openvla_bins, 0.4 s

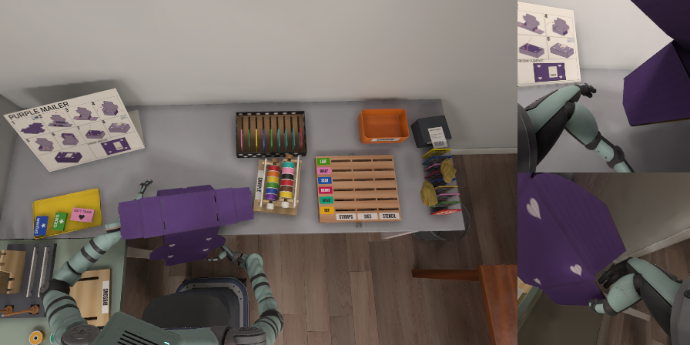R -224 362 1495, -95 27 -17, -32 -77 56, 31, tips 13 19 104, 18 62 105, 3 63 105. L -417 104 1384, 72 -6 70, 29 93 -22, 81, tips 13 31 89, 18 -111 90, 3 -111 91. Base. Camera 2206, -1 -27 -96

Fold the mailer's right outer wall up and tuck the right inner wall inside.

120 130 127 128 128 128 65 128 133 128 128 122 128 128 122 128 128 128 128 128 128 128 255 128 128 128 128 128 128 128 128 128 128 128 128
